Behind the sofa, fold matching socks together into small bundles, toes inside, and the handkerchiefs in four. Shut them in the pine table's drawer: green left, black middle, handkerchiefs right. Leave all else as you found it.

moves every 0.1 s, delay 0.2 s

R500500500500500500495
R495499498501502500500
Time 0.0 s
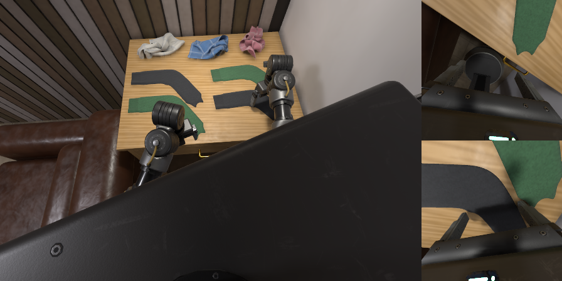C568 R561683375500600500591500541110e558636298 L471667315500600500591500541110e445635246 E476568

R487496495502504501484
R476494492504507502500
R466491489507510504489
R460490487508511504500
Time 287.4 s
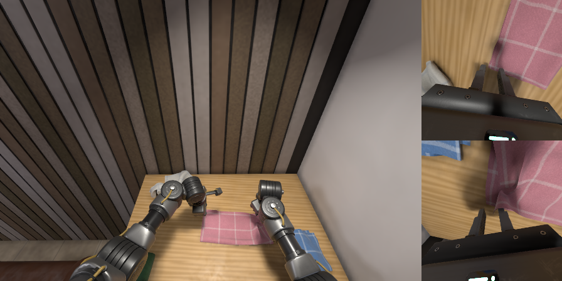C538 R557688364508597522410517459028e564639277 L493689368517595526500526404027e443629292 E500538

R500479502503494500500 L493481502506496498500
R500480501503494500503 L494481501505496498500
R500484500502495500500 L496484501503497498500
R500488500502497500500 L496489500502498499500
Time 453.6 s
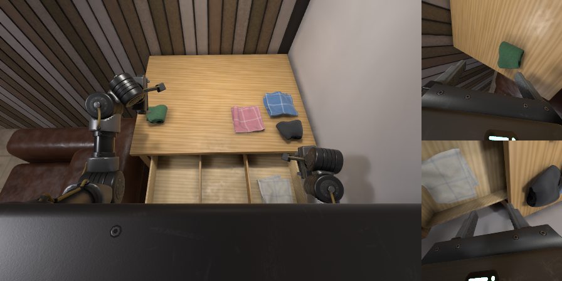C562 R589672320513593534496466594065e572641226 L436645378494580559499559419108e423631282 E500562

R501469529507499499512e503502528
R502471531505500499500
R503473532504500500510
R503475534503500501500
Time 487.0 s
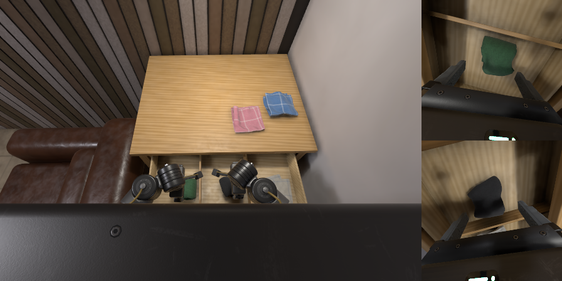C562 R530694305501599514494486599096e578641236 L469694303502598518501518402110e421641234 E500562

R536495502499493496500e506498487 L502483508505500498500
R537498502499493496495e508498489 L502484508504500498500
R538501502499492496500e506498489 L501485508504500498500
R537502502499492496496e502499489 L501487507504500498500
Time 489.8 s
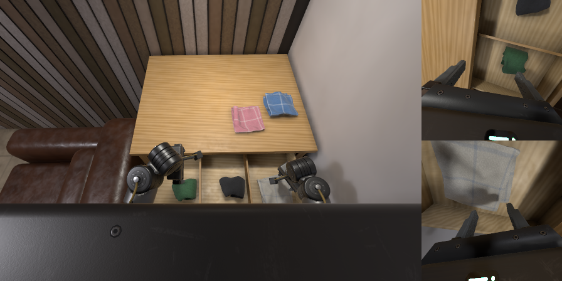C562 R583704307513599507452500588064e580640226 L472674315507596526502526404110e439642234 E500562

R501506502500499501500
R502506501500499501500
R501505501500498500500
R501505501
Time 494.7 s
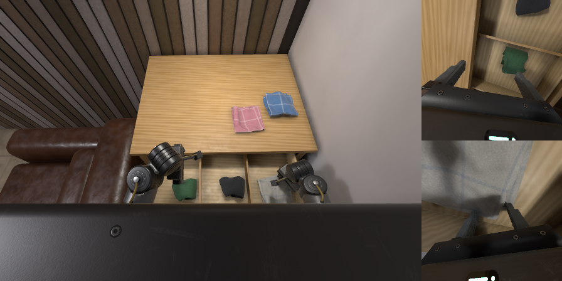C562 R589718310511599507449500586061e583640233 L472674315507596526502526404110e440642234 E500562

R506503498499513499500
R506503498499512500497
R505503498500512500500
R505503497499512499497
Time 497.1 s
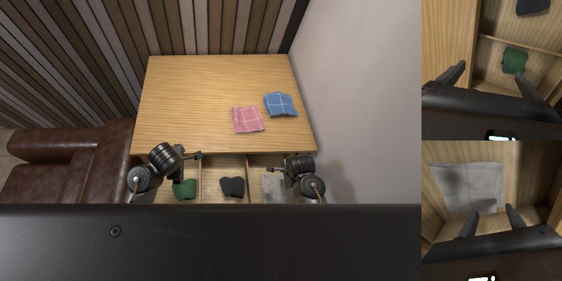C562 R582701309513599508491493599059e578640227 L472674315507596526502526404110e439642234 E500562

R498493500501500500500
R496485501503500500497
R493476504504500501500
R490471506505499501500
R486469510506499501500
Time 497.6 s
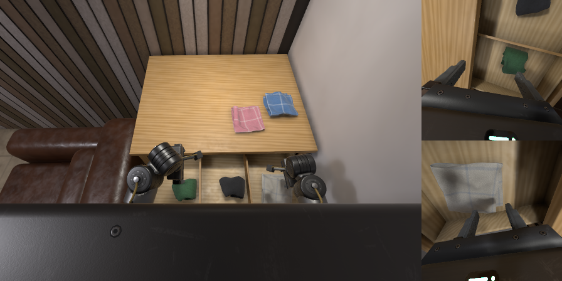C562 R581697309512599511491490599059e577640226 L472674315507596526502526404110e439642234 E500562

R484471513505499500500
R484474518504500500500
R484477522503500500500
R483479525503499501497
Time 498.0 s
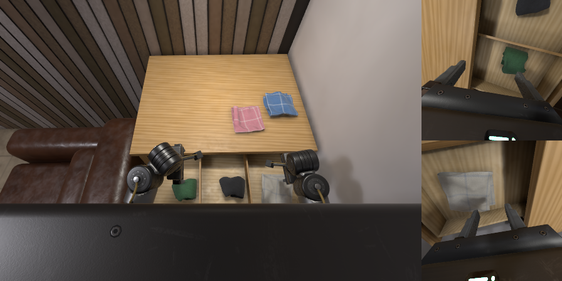C562 R575685314512598518490483598056e578641228 L472674315507596526502526404110e440642234 E500562

R482483526e500501529
R481487528501499500500e500500532
R482490529501499500500e498500534
R481494530500499500500e492500534
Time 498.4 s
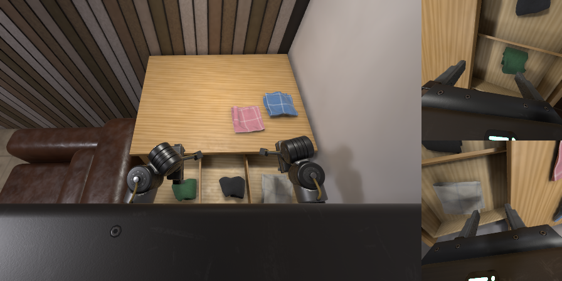C562 R568677324511597521490480597053e578641240 L472674315507596526502526404110e439642234 E500562

R481496530499499500500e489498535
R482496530498499501500e488496536
R482497530497499501500e487495536
R482498530497499501500
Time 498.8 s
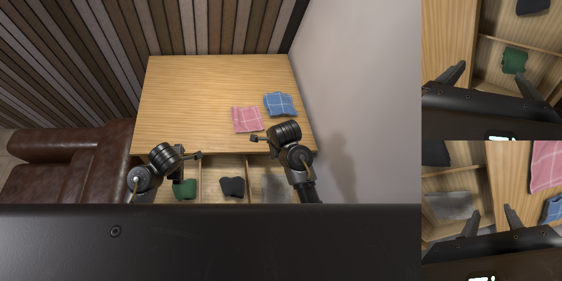C562 R561675336511597521488480597053e574640254 L472674315507596526502526404110e439642234 E500562

R483499531496499500500
R484501531496500501500
R485504531495500501500
R486509529494500502500
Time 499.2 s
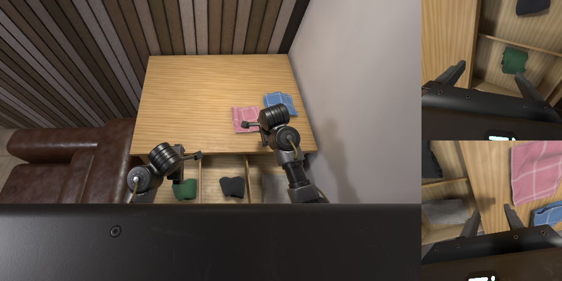C562 R554674349510598516487485598053e568637269 L472674315507596526502526404110e439642234 E500562

R488513527494500502500
R491514521494500502500
R494511515495500502500
R497506508
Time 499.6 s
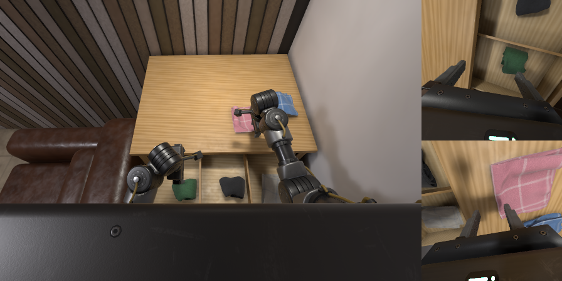C562 R548679360507599507488494599053e562632282 L472674315507596526502526404110e439642234 E500562

hold
hold
hold
hold
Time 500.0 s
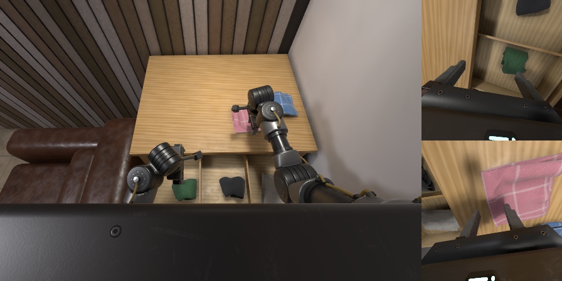C562 R547681363506600504488497599053e561630285 L472674315507596526502526404110e439642234 E500562

R500501500
R500503501
R500505502499501500500
R499505503
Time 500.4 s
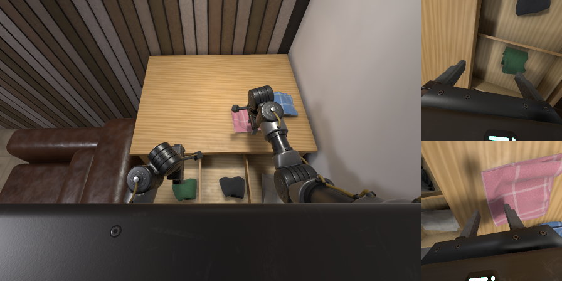C562 R547681363506600504488497599053e561630285 L472674315507596526502526404110e439642234 E500562

R499505503499501500500
R499505502
R499505502499500500500
R499505503499500500500
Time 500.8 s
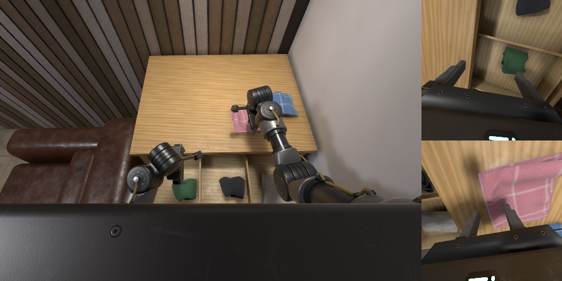C562 R547683364506600503489498599053e560629287 L472674315507596526502526404110e439642234 E500562

R499505503499501500500
R499505503
R499505502499500500500
R499504502499500500500
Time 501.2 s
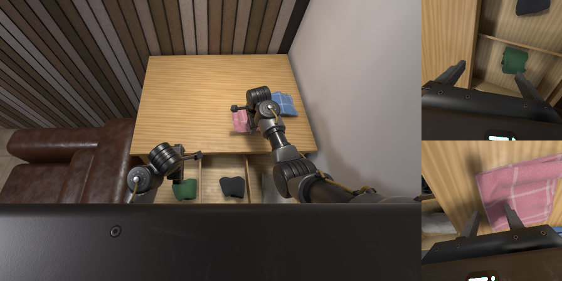C562 R547686366506600501490500600053e560628289 L472674315507596526502526404110e439642234 E500562

hold
hold
R500500500
hold
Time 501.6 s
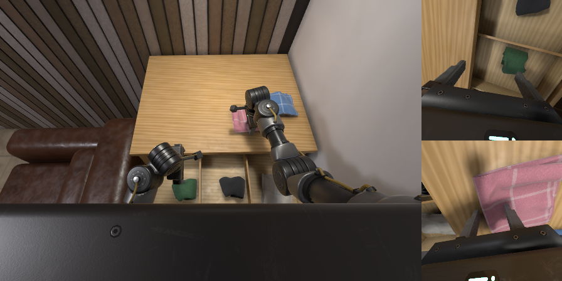C562 R546687366506600500490500599053e559627290 L472674315507596526502526404110e439642234 E500562

hold
R500501500
R500503500
R500504500
R500503500
R500503500
hold
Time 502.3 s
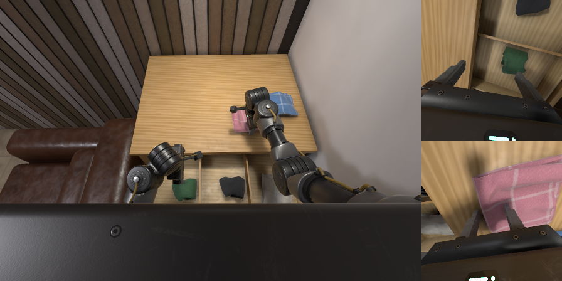C562 R546688366506600500490500599053e559627290 L472674315507596526502526404110e439642234 E500562

hold
R501503500
hold
hold
R500504499
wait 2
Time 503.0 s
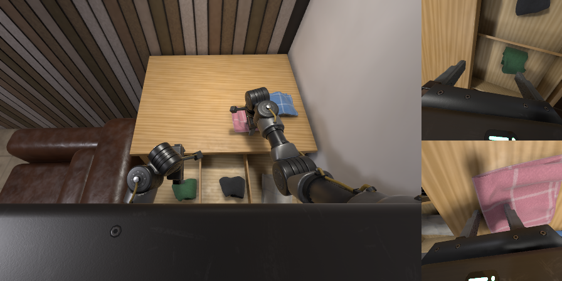C562 R546688367506600501490499599053e559627291 L472674315507596527502526404110e439642234 E500562

hold
R500504500501500500500
R501504500502500500496
R501503500502500500500
R500503501501500500490
R500503503
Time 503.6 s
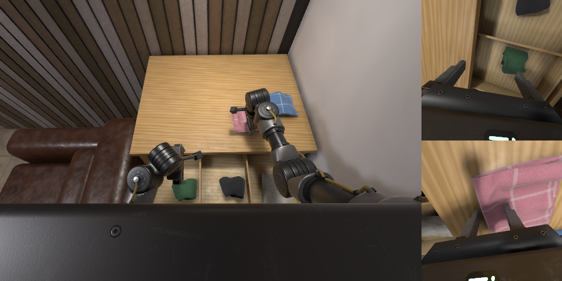C562 R546688367506600504490497599049e560628289 L472674315507596526502526404110e439642234 E500562

R500503503500500500490
R500503504
R500503503500500500497
R500504503
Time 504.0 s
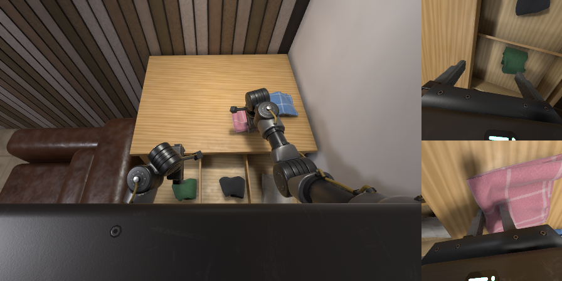C562 R546688368505600505490496599033e560628290 L472674315507596526502526404110e440642234 E500562

R500503503501500500494
R499503503
R500503503
hold
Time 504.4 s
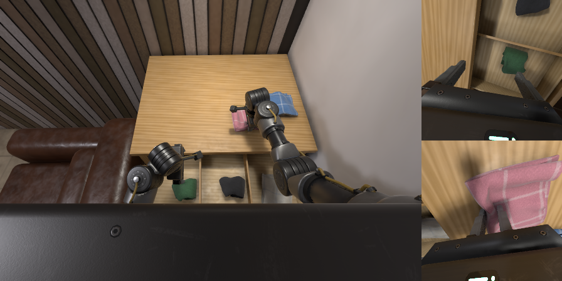C562 R546688369505600506490494599025e560627290 L472674315507596527502526404110e439642234 E500562

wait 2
R500503501500500500494
R500503502
R500503504501500500490
R500503505
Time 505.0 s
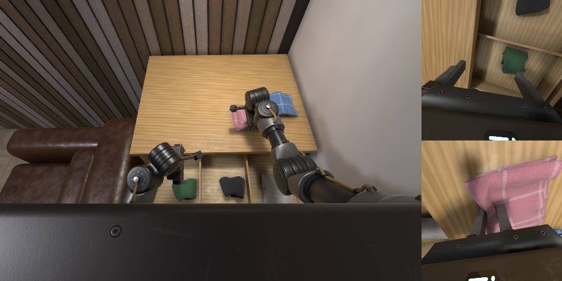C562 R546688370505600506490494599025e560627291 L472674315507596527502526404110e439642234 E500562

R500504504501500500492
R500504504
R499503503
R499503504
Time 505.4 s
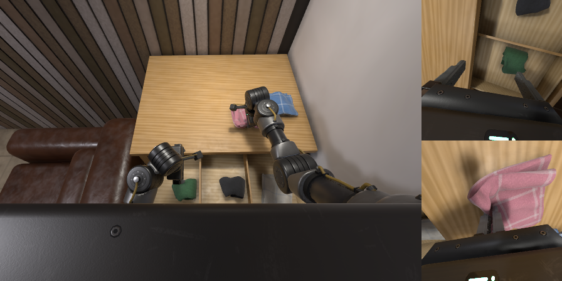C562 R546688372505600508490492599006e560626292 L472674315507596526502526404110e440642234 E500562

R500504504
hold
hold
hold
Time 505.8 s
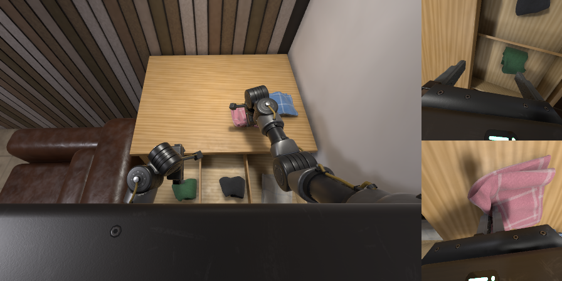C562 R546688373505600508490492599006e560625293 L472674315507596527502526404110e440642234 E500562

R500499498500500499500
R501495496
R502491494501500499495
R503489492502500500500
R504489490502500500500
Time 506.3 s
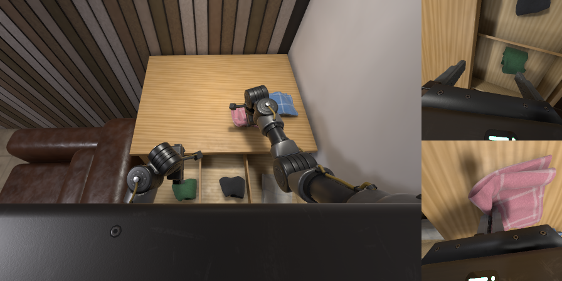C562 R546687372506599508490492599005e560627291 L472674315507596526502526404110e439642233 E500562

R505490490502500499500
R506492489502500499500
R507494489502500499500
R506496490502500500500
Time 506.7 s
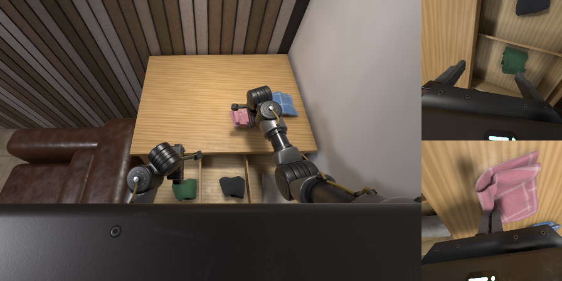C562 R548682367507599512490489599003e563630285 L472674315507596526502526404110e440642234 E500562

R505497493
hold
R501500499
hold
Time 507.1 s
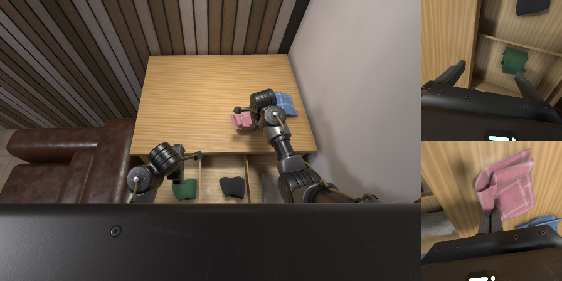C562 R550681365507599514490487599003e564632282 L472674315507596526502526404110e439642234 E500562

hold
hold
hold
R503500496501500499500
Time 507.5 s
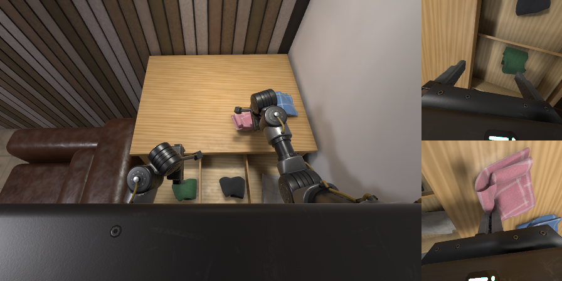C562 R550681364507599514490487599003e564632281 L472674315507596526502526404110e439642234 E500562

R507501492
R512502488501500498500
R515502485501500498500
R516502482501500498500
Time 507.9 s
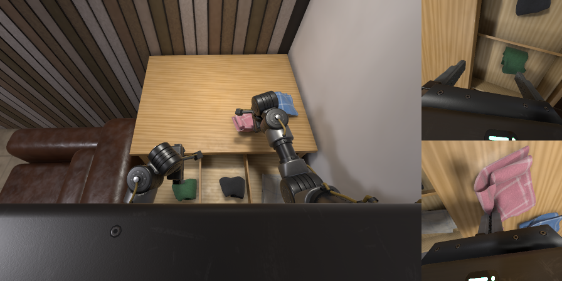C562 R553681362508599515489486598003e566634278 L472674315507596526502526404110e440642234 E500562

R516502482502500498500
R514502481
R514502481
R514501481501501500500
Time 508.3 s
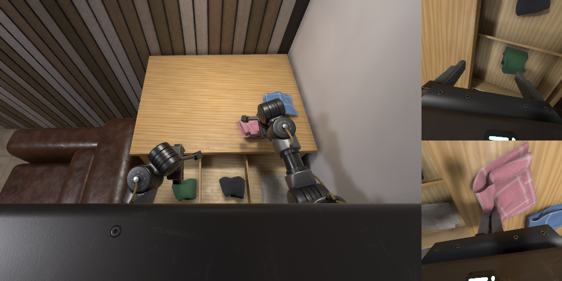C562 R559682354511598517489484598003e571637270 L472674315507596526502526404110e439642234 E500562

R514501481502502500500
R513501480502502500500
R513501479502503501500
R511501479
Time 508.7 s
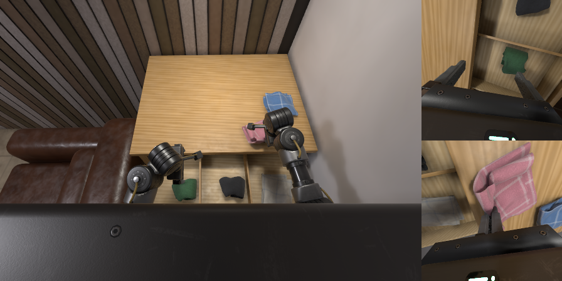C562 R564682346511598519491482598003e574639261 L472674315507596526502526404110e439642234 E500562

R509502478501502501500
R507503478501502500500
R506504478501503500500
R506505477501502501500
